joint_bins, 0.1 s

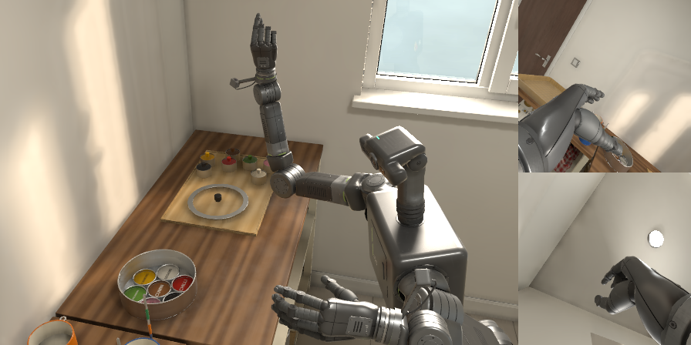R joints 77 37 16 92 -29 17 -33, 401 -516 1476, -5 -53 85, 19 83 53, 14, tips 15 26 125, 15 66 126, 6 44 75, -10 40 66, -22 39 59. L joints 34 60 48 140 83 -76 94, 354 302 1218, 59 -80 -14, -79 -53 -29, 96, tips 15 12 123, 21 -106 124, 4 -106 125, -13 -107 122, -28 -104 102. Torso joints 181. Base. Camera 465 926 1858, -4 -84 -53, -100 4 1

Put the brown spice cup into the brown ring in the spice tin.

124 140 119 126 136 112 142 35 128 128 128 128 128 128 128 128 128 128 128 128 128 128 128 128 128 128 128 128 128 128 255 128 128 128 128 128 128 128 128 128 128 128 128 128 128 128 128 128 128 128
